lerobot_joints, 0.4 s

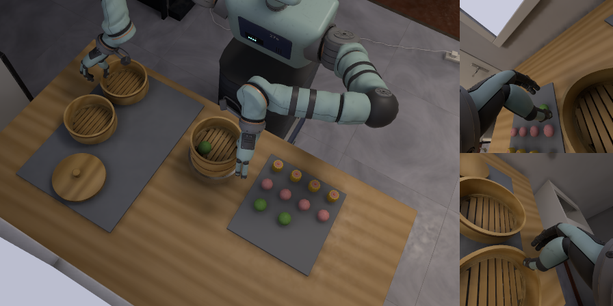R joints 132 100 -114 125 -142 95 -110, 518 -384 888, 0 1 -100, 71 -71 0, 28, tips 13 19 105, 18 60 105, 4 59 105. L joints 127 64 -87 110 112 -110 134, 575 150 962, 0 0 -100, -90 -43 0, 47, tips 13 -10 105, 18 -69 106, 4 -69 105. Torso joints 110. Base. Camera 1006 289 1916, -41 -17 -89, -50 86 7
{"right_j1.pos": 131.7, "right_j2.pos": 100.1, "right_j3.pos": -113.6, "right_j4.pos": 124.6, "right_j5.pos": -142.3, "right_j6.pos": 94.6, "right_j7.pos": -110.3, "right_grip.pos": 35, "right_thumb_x.pos": 13.0, "right_thumb_y.pos": 18.8, "right_thumb_z.pos": 104.8, "right_index_x.pos": 17.9, "right_index_y.pos": 59.7, "right_index_z.pos": 105.3, "right_middle_x.pos": 3.8, "right_middle_y.pos": 59.4, "right_middle_z.pos": 105.2, "left_j1.pos": 127.1, "left_j2.pos": 64.2, "left_j3.pos": -87.3, "left_j4.pos": 110.3, "left_j5.pos": 112.3, "left_j6.pos": -109.8, "left_j7.pos": 133.7, "left_grip.pos": 58, "left_thumb_x.pos": 12.6, "left_thumb_y.pos": -9.7, "left_thumb_z.pos": 104.9, "left_index_x.pos": 17.7, "left_index_y.pos": -68.7, "left_index_z.pos": 105.6, "left_middle_x.pos": 3.7, "left_middle_y.pos": -69.1, "left_middle_z.pos": 105.4, "t1.pos": 110.0, "forward.pos": 0.0, "left.pos": 0.0, "turn_left.pos": 0.0}

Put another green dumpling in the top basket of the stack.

{"right_j1.pos": 132.0, "right_j2.pos": 100.2, "right_j3.pos": -113.5, "right_j4.pos": 124.6, "right_j5.pos": -142.3, "right_j6.pos": 94.9, "right_j7.pos": -110.6, "right_grip.pos": 35, "right_thumb_x.pos": 13.1, "right_thumb_y.pos": 18.3, "right_thumb_z.pos": 104.3, "right_index_x.pos": 17.8, "right_index_y.pos": 59.4, "right_index_z.pos": 105.0, "right_middle_x.pos": 3.8, "right_middle_y.pos": 59.4, "right_middle_z.pos": 105.2, "left_j1.pos": 109.1, "left_j2.pos": 81.8, "left_j3.pos": -78.1, "left_j4.pos": 115.8, "left_j5.pos": 95.7, "left_j6.pos": -87.8, "left_j7.pos": 97.8, "left_grip.pos": 58, "left_thumb_x.pos": 12.6, "left_thumb_y.pos": -9.8, "left_thumb_z.pos": 104.9, "left_index_x.pos": 17.8, "left_index_y.pos": -68.5, "left_index_z.pos": 105.6, "left_middle_x.pos": 3.2, "left_middle_y.pos": -69.2, "left_middle_z.pos": 105.3, "t1.pos": 109.0, "forward.pos": 0.1, "left.pos": -0.2, "turn_left.pos": 0.0}
